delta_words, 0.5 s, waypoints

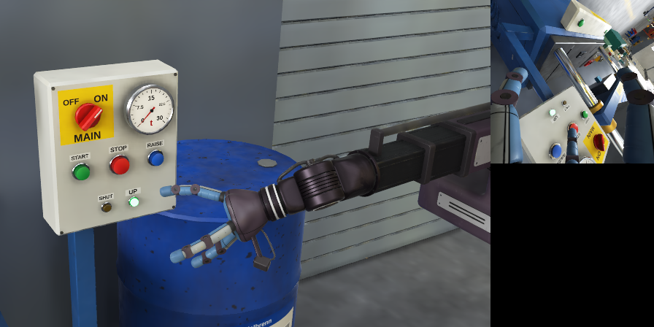R -78 566 1012, -91 40 -6, -34 -84 -41, 142, tips 0 -82 147, 71 41 147, -71 41 147. Camera 1698, 2 39 92, 100 -5 0

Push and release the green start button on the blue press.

R left 121 up 24 near 43 tipnear 3 cw 13 tipleft 6
